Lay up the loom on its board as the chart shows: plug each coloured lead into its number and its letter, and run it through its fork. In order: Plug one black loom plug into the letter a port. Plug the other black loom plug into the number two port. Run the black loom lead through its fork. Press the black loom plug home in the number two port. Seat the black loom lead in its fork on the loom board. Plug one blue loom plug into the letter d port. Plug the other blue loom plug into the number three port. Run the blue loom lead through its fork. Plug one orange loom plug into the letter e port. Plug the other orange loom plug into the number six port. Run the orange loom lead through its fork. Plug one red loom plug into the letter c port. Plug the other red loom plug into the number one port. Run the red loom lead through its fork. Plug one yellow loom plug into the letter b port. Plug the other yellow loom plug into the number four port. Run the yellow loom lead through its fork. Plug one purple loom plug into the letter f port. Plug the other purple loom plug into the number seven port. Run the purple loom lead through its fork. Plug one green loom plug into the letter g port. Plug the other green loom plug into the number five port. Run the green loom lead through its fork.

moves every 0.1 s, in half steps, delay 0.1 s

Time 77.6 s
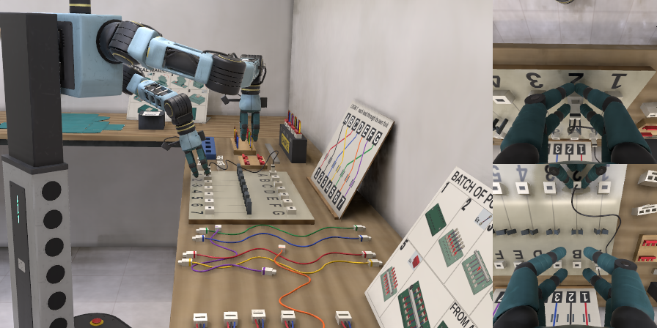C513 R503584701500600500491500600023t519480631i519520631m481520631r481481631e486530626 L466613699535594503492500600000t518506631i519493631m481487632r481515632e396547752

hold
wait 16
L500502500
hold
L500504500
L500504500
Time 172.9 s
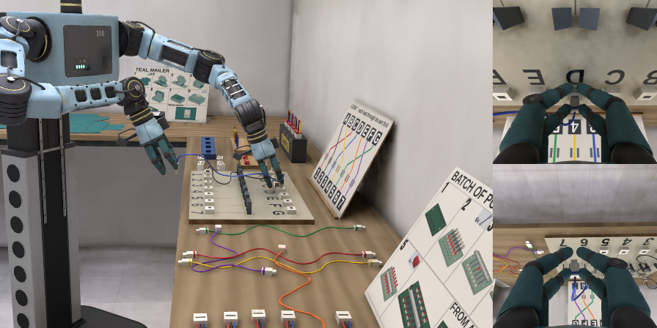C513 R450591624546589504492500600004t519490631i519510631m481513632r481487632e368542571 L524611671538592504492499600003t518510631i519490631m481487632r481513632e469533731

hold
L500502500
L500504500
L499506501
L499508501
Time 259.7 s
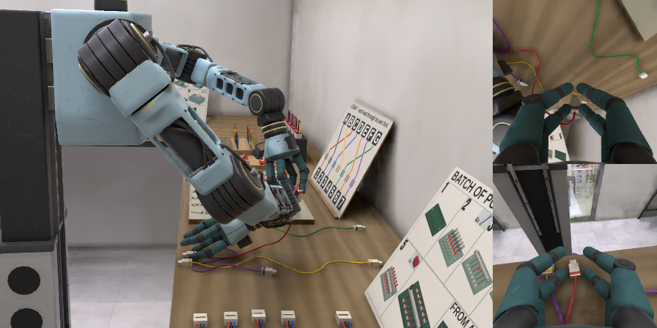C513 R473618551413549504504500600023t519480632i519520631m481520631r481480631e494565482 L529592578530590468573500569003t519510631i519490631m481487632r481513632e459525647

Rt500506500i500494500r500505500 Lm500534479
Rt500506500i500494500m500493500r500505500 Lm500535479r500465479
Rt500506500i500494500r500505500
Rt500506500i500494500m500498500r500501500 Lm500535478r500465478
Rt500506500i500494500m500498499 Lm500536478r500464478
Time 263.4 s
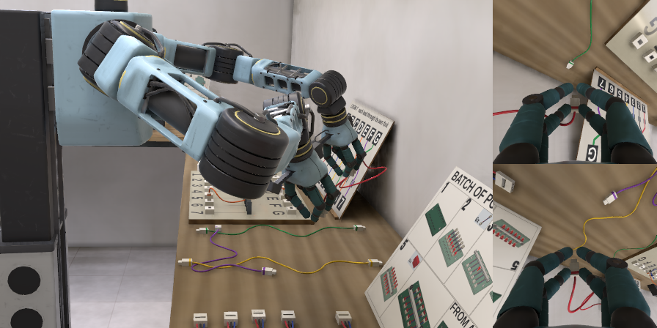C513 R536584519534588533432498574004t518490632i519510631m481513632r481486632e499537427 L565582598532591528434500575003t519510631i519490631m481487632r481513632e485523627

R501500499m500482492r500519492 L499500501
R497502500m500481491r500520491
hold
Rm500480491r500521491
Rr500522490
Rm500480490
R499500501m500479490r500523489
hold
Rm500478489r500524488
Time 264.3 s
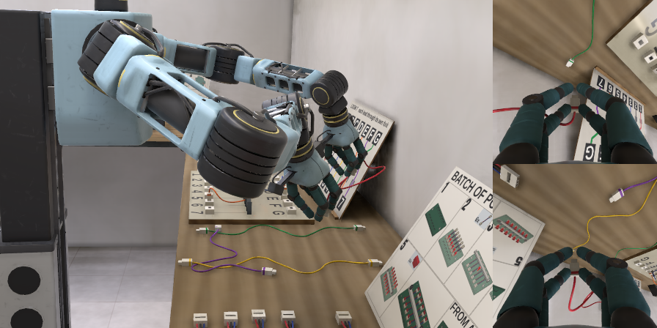C513 R537583519536587533432501573004t518490632i519510631m481513632r481486632e499536427 L565582598532590529432500573003t519510631i519490631m481487632r481513632e485523626

hold
Rm500477489r500525488
Rm500477488r500526487
Rm500476488 B499501499
B498505498
Rm500475487r500527486 B495510495
B492515492
R496500504500500500500r500528485 B490520489
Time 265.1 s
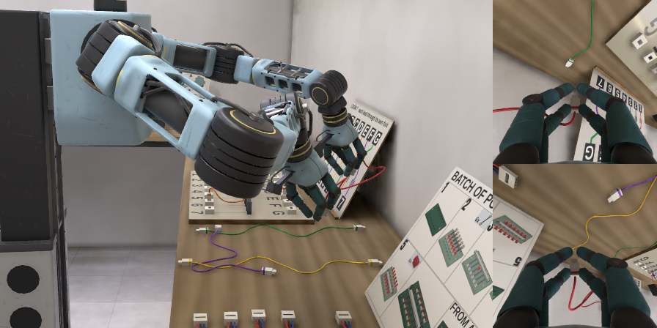C513 R536583520536587533433500574004t518490632i519510631m481513632r481487632e497536428 L564582599532590529433500574003t519510631i519490631m481487632r481513632e485523627

Rm500474486 B488525487
Rr500529485 B486530485
Rm500473485r500529484 B483535482
Rr500530484 B481539480
R496500502m500472484r500530483 B479543478
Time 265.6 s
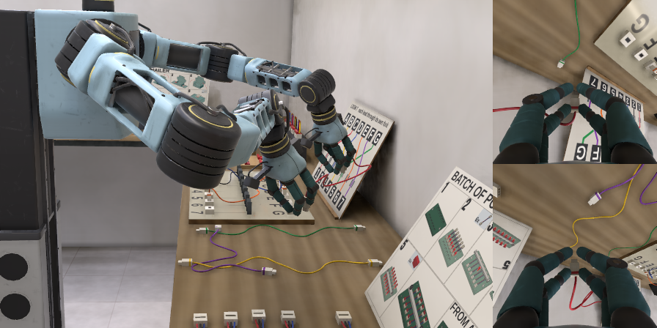C513 R526583527538587531437500577004t518490632i519510631m481513632r481487632e482536438 L559582605533590527437500577003t519510631i519490631m481487632r481513632e481523637

Rr500531483 B478547476
Rm500471484 B476551474
Rr500531482 B474554472
Rm500470483r500532481 B473556470
B472559469
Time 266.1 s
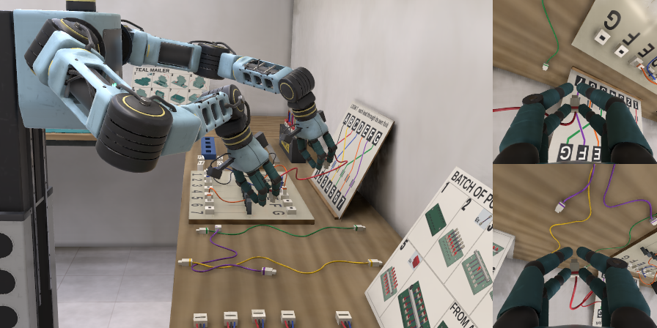C513 R509583542541587527444500583004t518490632i519510631m481513632r481487632e457536457 L549582616536590524444500583003t519510631i519490631m481487632r481513632e474523656

Rr500533481 B471562469
Rm500469482 B470564468
Rr500533480 B470565467
B469565466
Rm500468481r500534479 B469566466
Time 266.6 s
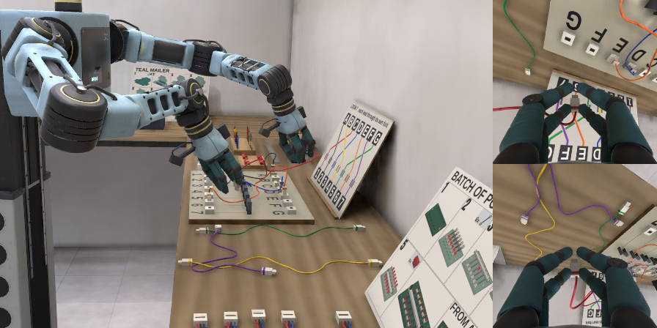C513 R490583563544587522455500589004t518490632i519510631m481513632r481487632e427536485 L538582631538590519455500589003t519510631i519490631m481487632r481513632e469523680

B469566466
Rm500467480r500535478 B469566466
R499502501 B469565466
B470564467
Rm500466479r500536477 B471563468
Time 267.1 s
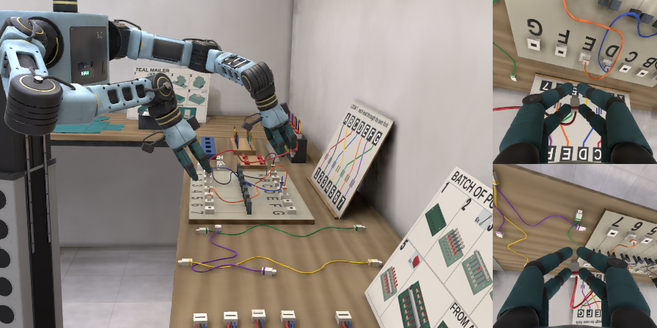C513 R472583587546587516467500594004t518490632i519510631m481513632r481487632e400536518 L528582649541590514467500594003t519510631i519490631m481487632r481513632e466523706

B472561469
Rm500465478 B473558470
Rr500537476 B474555471
B475552473
Rm500464477r500537475 B476549475
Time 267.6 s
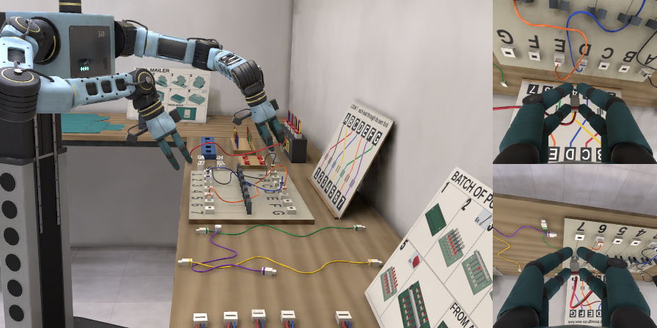C513 R459583611548587510478500598004t518490632i519510631m481513632r481487632e379536551 L522582666542590509478500598003t519510631i519490631m481487632r481513632e467523730

B478545477
B480541479
Rm500463476 B482537481
B484532483
Rm500463475 B487528485
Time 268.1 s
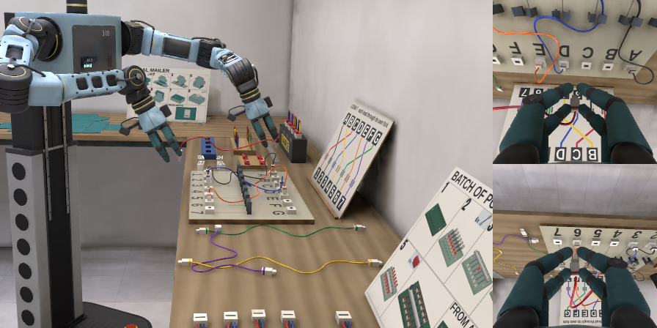C513 R451583630549587506487500599004t518490632i519510631m481513632r481487632e366536576 L519582679543590506487500599003t519510631i519490631m481487632r481513632e470523747

B489523488
B491518491
B494512494
B497507496
hold
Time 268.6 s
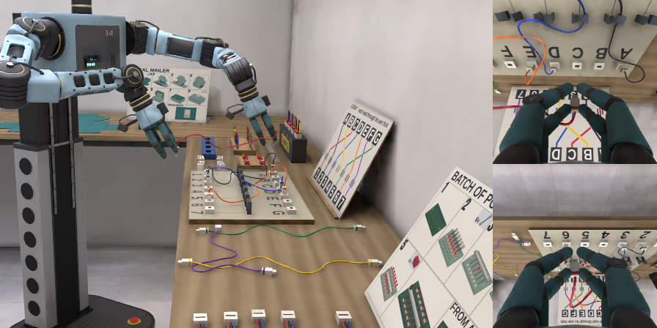C513 R448583639549587504491500600004t518490632i519510631m481513632r481487632e361536589 L518582685543590504491500600003t519510631i519490631m481487632r481513632e471523755

hold
hold
hold
hold
hold
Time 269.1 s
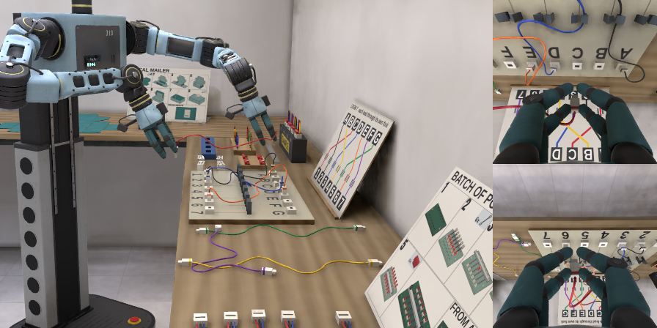C513 R447583639549587504491500600004t518490632i519510631m481513632r481487632e361536590 L518582685543590504491500600003t519510631i519490631m481487632r481513632e472523756

hold
R500508503 L503518503
R500516506500500503500 L509538505
R500528508 L514568508500502500500
R502536510499502504500 L520586511501502499500
R503534508500502503500 L520586511
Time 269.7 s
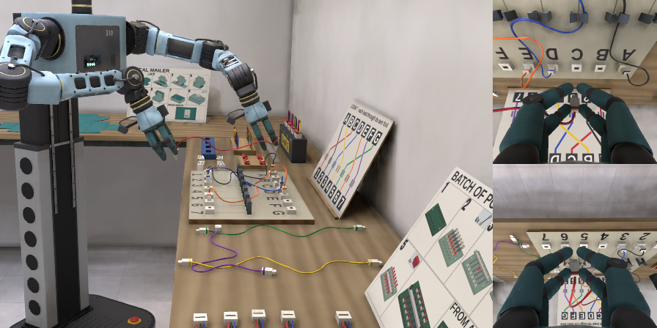C513 R448586640548588504491500600004t518490632i519510631m481513632r481487632e362537590 L519587686543590504491500600003t519510631i519490631m481487632r481513632e471526755

R500528508 L516568510
R500516506 L509540505
hold
R499502501499500501500
hold
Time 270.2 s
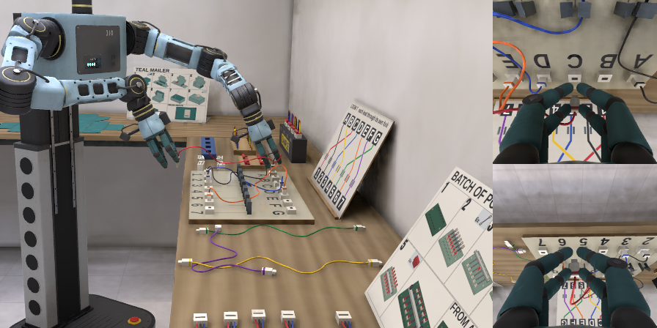C513 R448591642547588504492500600004t518490632i519510631m481513632r481487632e363540592 L522600687543590504492499600003t519510631i519490631m481487632r481513632e470531753

hold
hold
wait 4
L499516501
L497530500
L497542500
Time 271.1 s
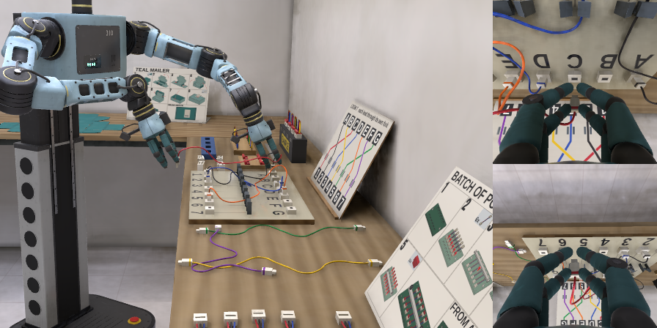C513 R448591641546589503492500600004t518490632i519510631m481513632r481487632e363540592 L522601687543590504492499600003t519510631i519490631m481487632r481513632e470532753

L499544499
L497538500
L497530500
L499522501
L499518501
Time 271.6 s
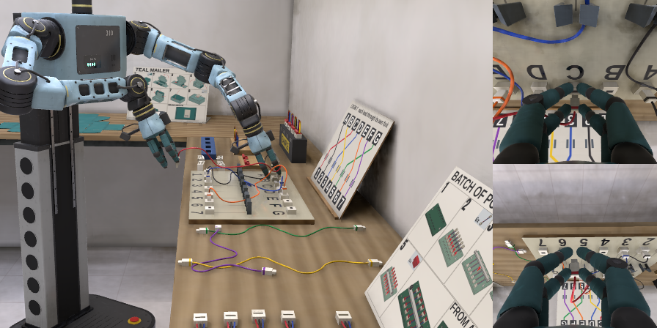C513 R448591641546589503492500600004t518490632i519510631m481513632r481487632e363540592 L522609687543590504492499600003t519510631i519490631m481487632r481513632e468535750

L499514501
L499512501
L499514501
L499518501
hold
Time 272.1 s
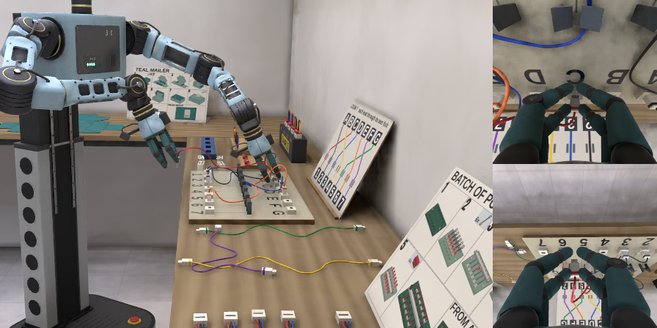C513 R448591641546589503492500600004t518490632i519510631m481513632r481487632e363540592 L522612687544590504492499600003t519510631i519490631m481487632r481513632e467537750

L500514503
hold
hold
L500516503
L500520503
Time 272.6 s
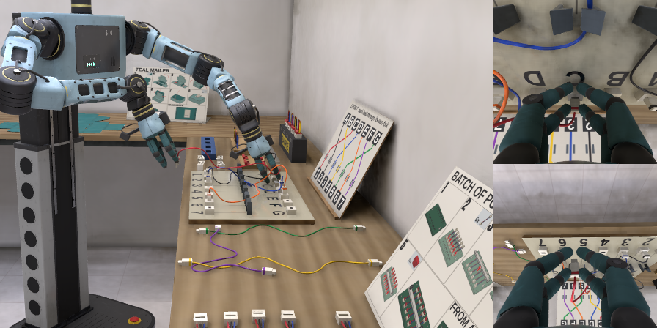C513 R448591641546589503492500600004t518490632i519510631m481513632r481487632e363540592 L522612687544590504492499600003t519510631i519490631m481487632r481513632e467537749

L500522503
L503518503
hold
hold
hold
L501506501e501492499
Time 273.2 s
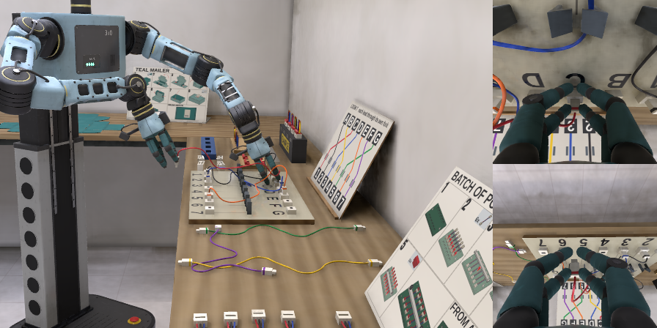C513 R448591641546589503492500600004t518490632i519510631m481513632r481487632e363540592 L522613687544589504492500600003t519510631i519490631m481488631r481513632e467538749

L501496501
L501496501
Lr500462475
hold
hold
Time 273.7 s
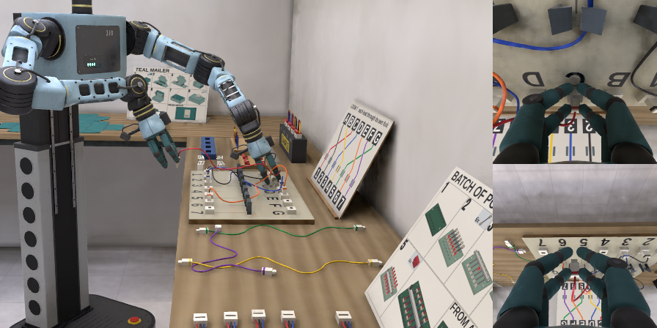C513 R448591641546589503492500600004t518490632i519510631m481513632r481487632e363540592 L522613687543590504492499600003t519510631i519490631m481488631r481513632e468536749

Lt500502500i500498500m500536476r500463476
L499504501t500514500i500486500m500524482r500474481
L499508501t500518500i500482500m500518485r500481485
Lm500515487r500484487
Lm500513490r500487490
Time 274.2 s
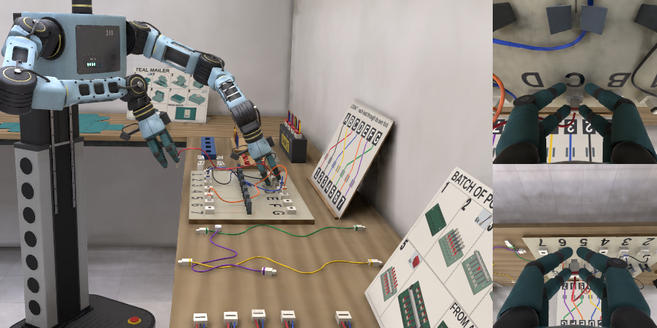C513 R448591641546589503492500600004t518490632i519510631m481513632r481487632e363540592 L523614687543590504492499600030t519524631i519477631m481487629r481513629e467537749

Lm500510492r500490492
Lm500508495r500492494
Lm500506497r500494496
Lm500503498r500497498
Lm500501500r500499500
Lm500498501r500501501
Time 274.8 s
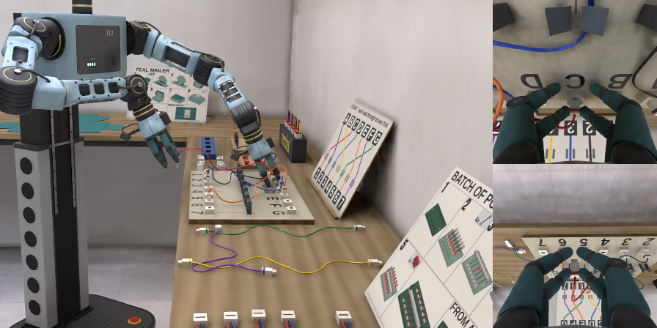C513 R448591641546589503492500600004t518490632i519510631m481513632r481487632e363540592 L523614687543590504492499600040t519528631i519472631m481486626r481514626e467537749

Lm500496502r500504502
Lm500494503r500506503
Lm500492503r500509503
R499502501 Lm500491503r500510503
Lm500492502
